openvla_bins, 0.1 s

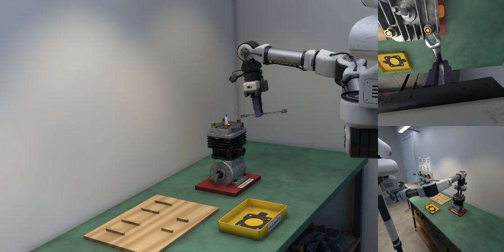R 251 -47 1791, 19 96 22, 41 -28 87, 13. Base. Camera 680, -6 -97 -25

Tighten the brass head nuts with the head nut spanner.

112 124 115 129 161 135 0 128 128 128
